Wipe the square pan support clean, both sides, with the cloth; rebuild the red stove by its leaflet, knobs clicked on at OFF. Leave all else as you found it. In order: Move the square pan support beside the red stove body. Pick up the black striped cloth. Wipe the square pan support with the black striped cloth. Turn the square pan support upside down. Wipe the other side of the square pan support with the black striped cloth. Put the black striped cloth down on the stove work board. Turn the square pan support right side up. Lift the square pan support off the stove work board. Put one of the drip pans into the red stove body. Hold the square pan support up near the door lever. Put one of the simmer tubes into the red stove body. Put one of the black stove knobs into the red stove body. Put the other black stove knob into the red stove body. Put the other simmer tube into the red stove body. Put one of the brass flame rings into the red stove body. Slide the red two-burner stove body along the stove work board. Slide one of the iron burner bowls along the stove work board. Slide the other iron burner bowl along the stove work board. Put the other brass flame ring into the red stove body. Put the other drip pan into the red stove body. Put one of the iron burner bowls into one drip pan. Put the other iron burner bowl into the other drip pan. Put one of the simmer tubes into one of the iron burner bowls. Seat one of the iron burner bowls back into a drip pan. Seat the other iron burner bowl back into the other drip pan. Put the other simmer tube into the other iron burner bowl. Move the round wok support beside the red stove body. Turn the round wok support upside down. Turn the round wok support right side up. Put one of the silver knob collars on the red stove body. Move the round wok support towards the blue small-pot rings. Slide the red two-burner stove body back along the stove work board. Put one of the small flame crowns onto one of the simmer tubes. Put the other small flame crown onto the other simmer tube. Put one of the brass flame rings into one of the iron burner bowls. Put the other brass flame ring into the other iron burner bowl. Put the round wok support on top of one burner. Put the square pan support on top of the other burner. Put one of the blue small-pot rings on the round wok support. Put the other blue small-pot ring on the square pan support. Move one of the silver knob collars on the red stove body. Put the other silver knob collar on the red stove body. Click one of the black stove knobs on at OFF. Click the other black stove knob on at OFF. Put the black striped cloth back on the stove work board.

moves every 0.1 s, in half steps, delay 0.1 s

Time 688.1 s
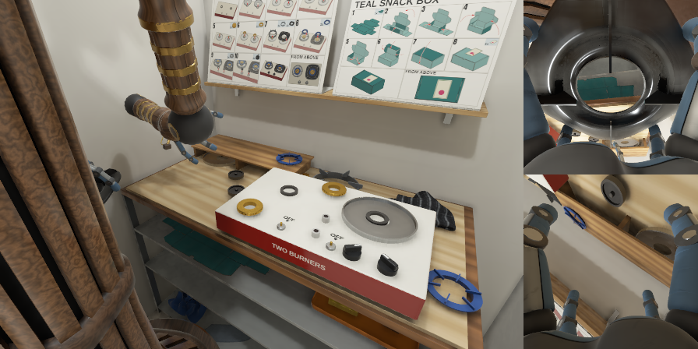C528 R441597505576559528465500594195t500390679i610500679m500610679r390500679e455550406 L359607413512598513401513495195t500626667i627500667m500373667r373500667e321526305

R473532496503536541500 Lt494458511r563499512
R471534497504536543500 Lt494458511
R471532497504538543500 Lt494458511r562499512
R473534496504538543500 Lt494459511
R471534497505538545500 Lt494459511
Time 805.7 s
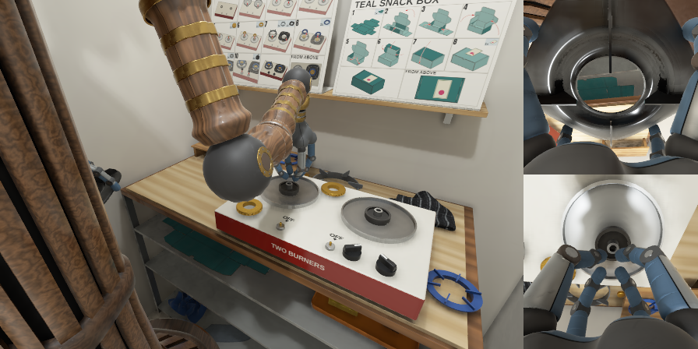C528 R524602438501600502471498596026t500478679i523500679m500523679r476500679e490548340 L359606413512598513401512495195t500626667i627500667m500373667r373500667e321526305

R544494556506470495500t500497501i503500501m500503501e538494539 Lt494459511
R548502559505472493500t500494503 Lt494459511
R549508560504472494500 Lt494459511
R552510561502474495500 Lt494459511
R554512562504474495500 Lt494459511
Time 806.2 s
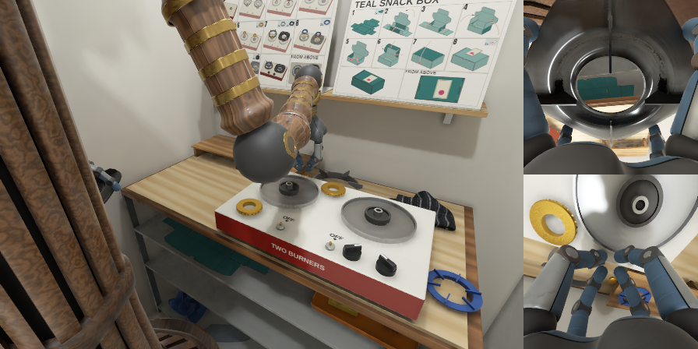C528 R537602454504600506446497584024t500478679i521500679m500522678r479500679e501546352 L359606413512598513401512495195t500626667i627500667m500373667r373500667e321526305

R552514561504476495500 Lt494459511
R546516555504478495500 Lt494459511
R539522545503482496500 Lt494459511
R528530533503488496500 Lt494459511
R520538521503492496500 Lt494459511
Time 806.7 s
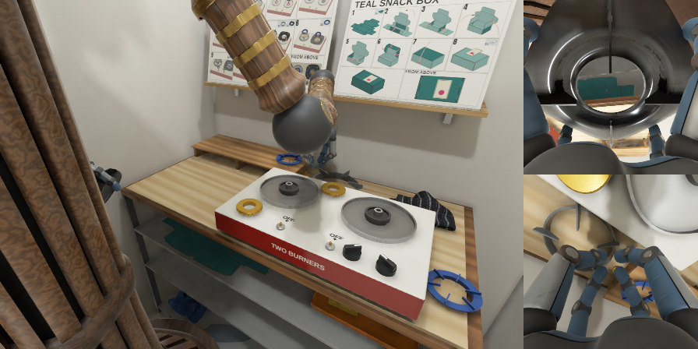C528 R550607470504600507429498570024t500478679i522500679m500522679r479500679e518538364 L359606413512598513401512495195t500626667i627500667m500373667r373500667e321526305

R510540511 Lt494459511
R505536504 Lt494459511
R501528502e489508505 Lt494459511i433500513
R500518500 Lt494459511
Lt494459511
